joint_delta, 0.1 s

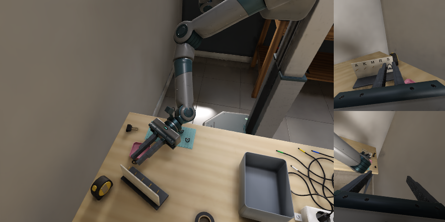R joints 40 17 -27 142 -128 89 -4, 509 23 442, 46 78 -43, 88 -36 30, 128. L joints 57 -7 122 88 54 -49 56, 544 694 75, 57 80 -17, 81 -58 0, 20. Torso joints 897. Camera 362 1061 739, 13 -68 -72, -98 -18 -1

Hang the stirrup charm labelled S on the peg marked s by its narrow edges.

L500503499495500502498498
